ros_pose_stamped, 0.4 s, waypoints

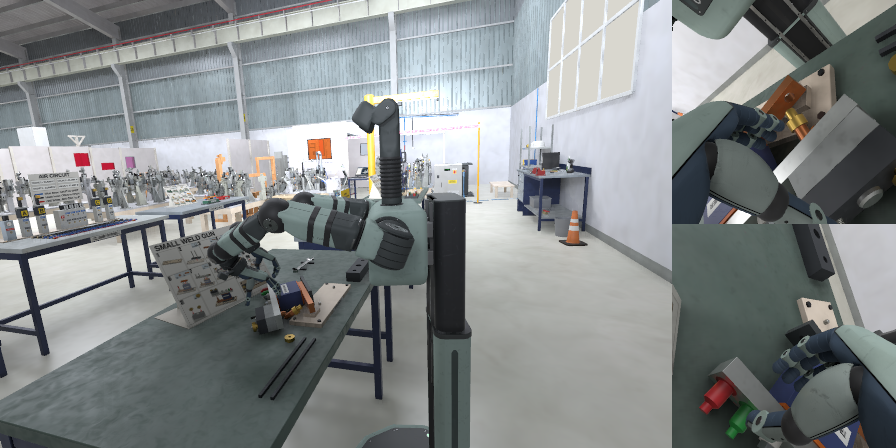R 527 -177 88, 6 6 -100, -92 -38 -8, 38, tips 12 14 105, 17 64 105, 3 65 105, -10 65 102. L 471 47 86, -12 -1 -99, 93 35 -11, 81, tips 13 11 103, 18 -89 104, 3 -90 105, -10 -90 102. Base. Camera 109 1065 518, 11 -98 -19, -99 -10 -6
right_pose: {position: {x: 0.5273, y: -0.1772, z: 0.0880}, orientation: {x: -0.831, y: 0.554, z: -0.009, w: 0.041}}
right_gripper: {position: 0.0379}
right_thumb: {thumb_x: 0.0125, thumb_y: 0.0139, thumb_z: 0.1045}
right_index: {index_x: 0.0173, index_y: 0.0641, index_z: 0.1054}
right_middle: {middle_x: 0.0032, middle_y: 0.0646, middle_z: 0.1052}
right_ring: {ring_x: -0.0104, ring_y: 0.0651, ring_z: 0.1020}
left_pose: {position: {x: 0.4713, y: 0.0469, z: 0.0858}, orientation: {x: -0.568, y: -0.821, z: 0.036, w: 0.046}}
left_gripper: {position: 0.0806}
left_thumb: {thumb_x: 0.0125, thumb_y: 0.0105, thumb_z: 0.1032}
left_index: {index_x: 0.0176, index_y: -0.0888, index_z: 0.1040}
left_middle: {middle_x: 0.0032, middle_y: -0.0896, middle_z: 0.1053}
left_ring: {ring_x: -0.0104, ring_y: -0.0900, ring_z: 0.1020}
base: {forward: 0.0000, left: 0.0000, turn_left: 0.000}

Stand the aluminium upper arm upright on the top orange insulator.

right_pose: {position: {x: 0.5174, y: -0.1777, z: 0.0347}, orientation: {x: -0.821, y: 0.568, z: -0.012, w: 0.050}}
right_gripper: {position: 0.0382}
right_thumb: {thumb_x: 0.0125, thumb_y: 0.0144, thumb_z: 0.1045}
right_index: {index_x: 0.0174, index_y: 0.0647, index_z: 0.1054}
right_middle: {middle_x: 0.0032, middle_y: 0.0654, middle_z: 0.1052}
right_ring: {ring_x: -0.0104, ring_y: 0.0649, ring_z: 0.1020}
left_pose: {position: {x: 0.4630, y: 0.0410, z: 0.0347}, orientation: {x: -0.565, y: -0.823, z: 0.041, w: 0.048}}
left_thumb: {thumb_x: 0.0126, thumb_y: 0.0101, thumb_z: 0.1036}
left_index: {index_x: 0.0176, index_y: -0.0890, index_z: 0.1040}
left_middle: {middle_x: 0.0032, middle_y: -0.0895, middle_z: 0.1053}
left_ring: {ring_x: -0.0103, ring_y: -0.0902, ring_z: 0.1019}
base: {forward: 0.0000, left: -0.0002, turn_left: 0.000}
